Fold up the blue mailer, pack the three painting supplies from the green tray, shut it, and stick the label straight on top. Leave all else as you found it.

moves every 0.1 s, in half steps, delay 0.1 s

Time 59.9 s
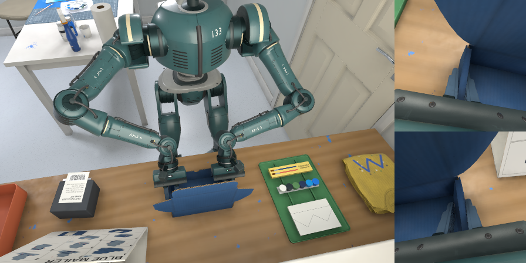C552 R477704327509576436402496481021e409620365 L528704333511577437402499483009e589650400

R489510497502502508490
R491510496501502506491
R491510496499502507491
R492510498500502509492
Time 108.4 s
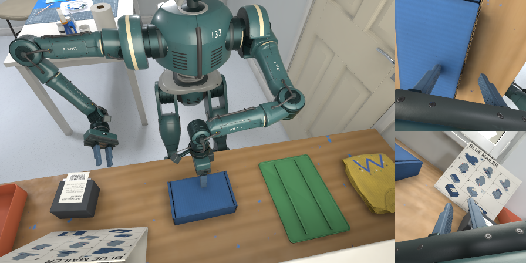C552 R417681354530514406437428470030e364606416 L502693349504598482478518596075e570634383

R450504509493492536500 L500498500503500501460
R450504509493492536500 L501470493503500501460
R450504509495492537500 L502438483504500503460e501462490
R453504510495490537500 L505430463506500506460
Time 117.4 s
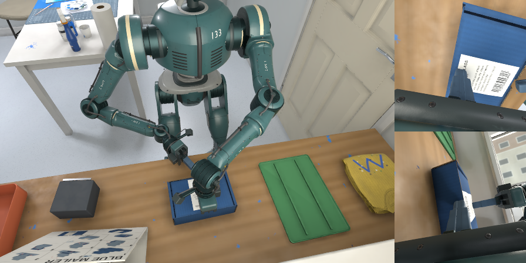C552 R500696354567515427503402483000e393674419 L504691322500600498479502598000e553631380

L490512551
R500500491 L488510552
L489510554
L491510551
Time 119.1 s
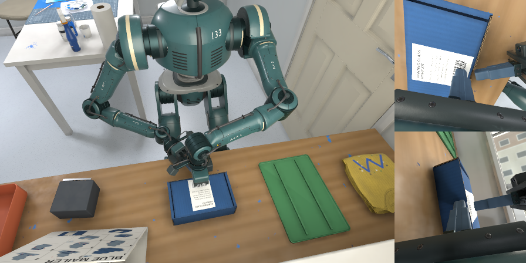C552 R499697353565515426503402483000e394675420 L499689340500600498481502598000e562632381

R476500495 L494504412
R483500494 L495514429
R492500490 L496524456497500499500
R500500491 L495528491
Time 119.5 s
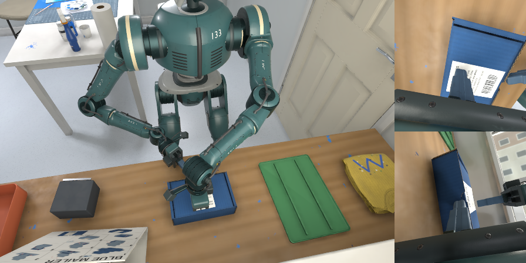C552 R494697352565515426503402483000e390672421 L498689321500600499481501598000e546629379

R502500495 L491518525
L488512552
L487514567
L487514567
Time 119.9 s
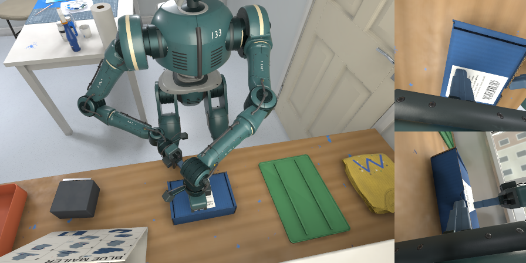C552 R494697351566515426503402483000e390672421 L497691322500600497480503598000e548631380

L487512567e533510502
L489512566e529508502
L489512566e525510504
R499500498 L493504554
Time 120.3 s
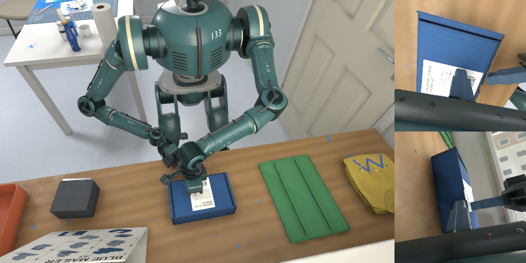C552 R494697351565515426503402483000e390672421 L494692336500600496480504598000e556632380

R499500503e497496495 L501488527
R509500509 L519474485
R533502514 L542472440
R553502514 L560486414
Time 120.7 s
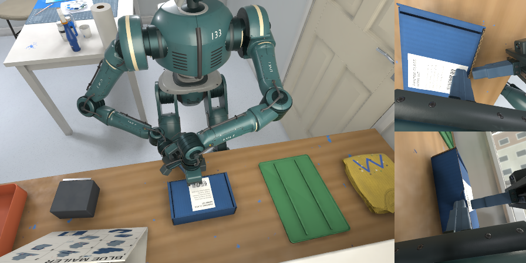C552 R494697352565515426503401483000e390672420 L495689341500600498481502598000e559632380

R560500510 L569502407
R549500505 L560516423
R527500499 L539528455
R506500494 L515528494
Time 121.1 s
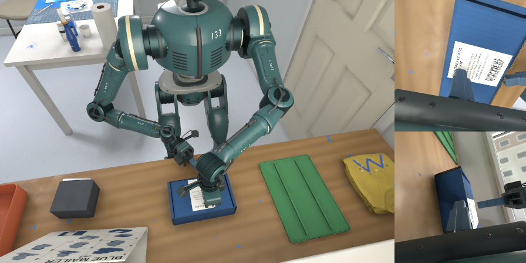C552 R506697354565515426503402483000e399678418 L508689323500600499480501598000e559630380

R500502496 L498516529
L491514553e535508506
L489514566e538506506
L488514569
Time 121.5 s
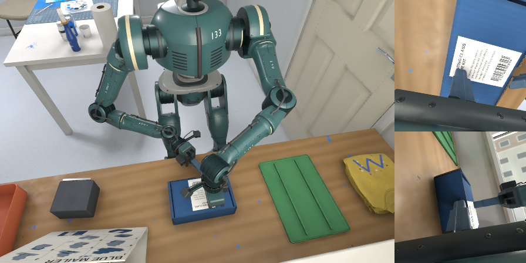C552 R507697354566515426503401483000e400678418 L509691326500600496480503598000e563631380

L487514567
L487512567
L487512567
R482492501500500500540 L491492558503498501540
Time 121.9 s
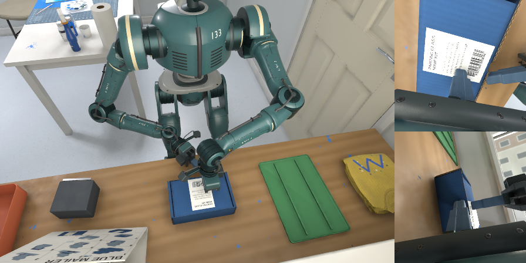C552 R507698354566515426503401483000e400678418 L507692339500600497480503598000e569633382

R445480512500500500540 L497450536504494503540
R417472516500500500540 L510422510502486503540
R408466508500500500540e417432516 L518430504498476505540
R406466495500500500540e421422510 L525452504497470506540
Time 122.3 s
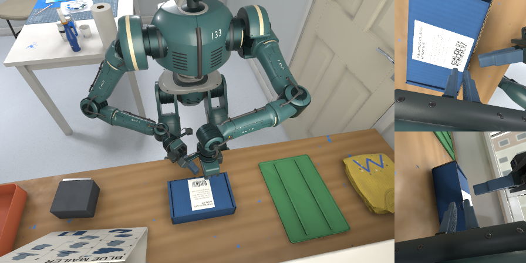C552 R496694355565515426503402483020e390672421 L507683346499600497475502597015e574630383

R406466488 L527466503496466509536
R406466488 L525470504496466509500e539488513
R406466488 L527474503496466509500
R425472489500498500500 L527474503495466507500
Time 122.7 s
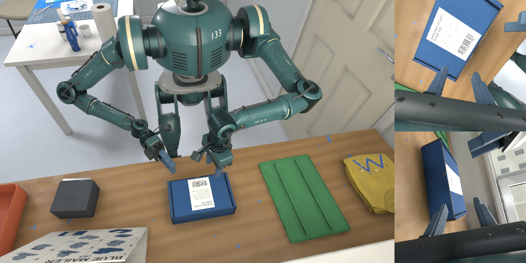C552 R478688353565515426503402483051e374654423 L512675347494600493455503589047e582627385

R464484493 L527474503495466507500
L527474503496466509500
L529474502496466509500
L523480504497474506500
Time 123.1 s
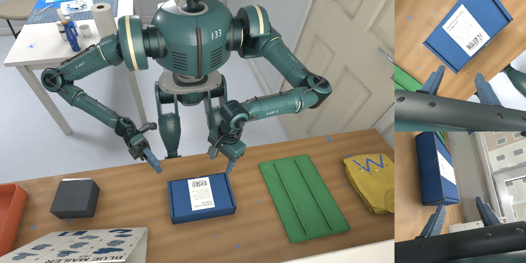C552 R465683351566515426504402483060e368643423 L518668348490599487431503572060e590626389

L511490503497486504500
L503498501500496500500
hold
hold
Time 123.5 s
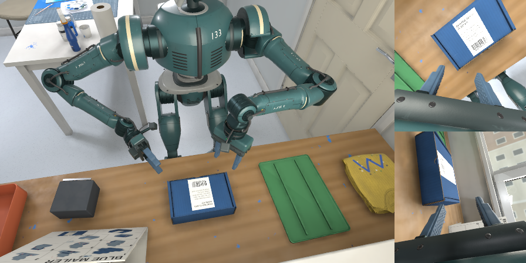C552 R465683351566515426503402483060e368643424 L521665349489598484422502563060e593626391

R470480508
R440458515
R428448519
R435452518
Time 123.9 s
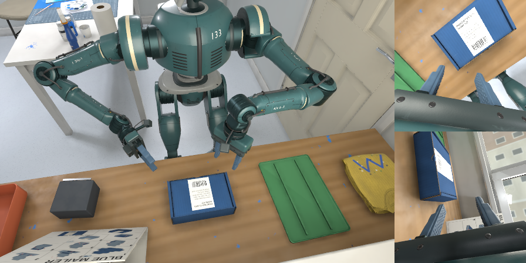C552 R461680352565515426504402483060e365631422 L521665349489598484423502563060e593626391

R462468510
R488488502
hold
hold
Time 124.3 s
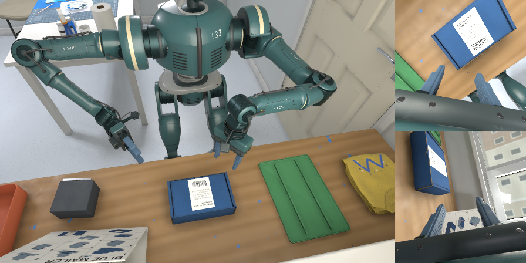C552 R450672355566515426504402483060e364611417 L521665349489598484423502563060e593626391

hold
hold
hold
hold
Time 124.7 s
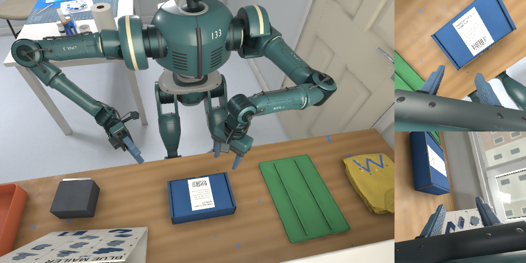C552 R449672355566515426503402483060e364611418 L521665349489598484423502563060e593626391

hold
hold
hold
hold
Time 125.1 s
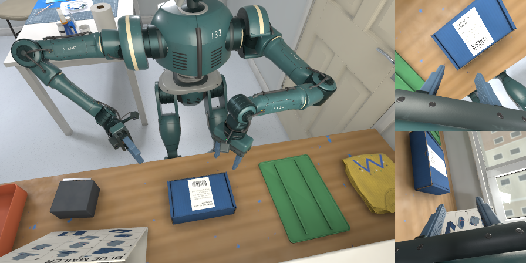C552 R449672355565515426503402483060e364611418 L521665349489598484423502563060e593626391

done
